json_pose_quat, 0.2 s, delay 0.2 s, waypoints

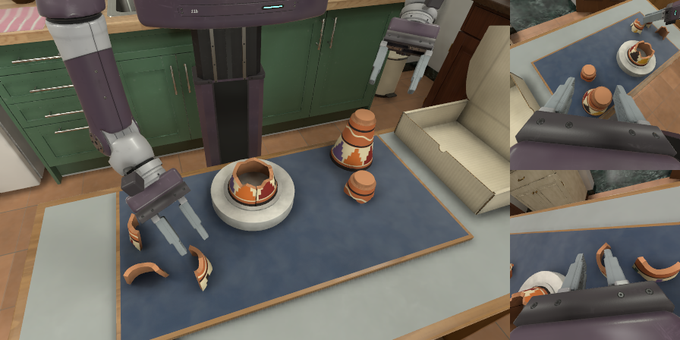R 532 -158 93, 63 44 -64, 40 -89 -22, 34. L 320 298 234, 56 -45 -69, -62 -79 1, 70. Camera 824 -108 561, -68 15 -72, 20 98 1
{"right": {"position": [0.532, -0.158, 0.093], "rotation": [0.186, -0.895, -0.143, -0.379], "gripper": 0.034}, "left": {"position": [0.320, 0.298, 0.234], "rotation": [0.132, 0.870, -0.300, 0.368], "gripper": 0.070}}

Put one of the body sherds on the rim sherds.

{"right": {"position": [0.538, -0.154, 0.063]}}
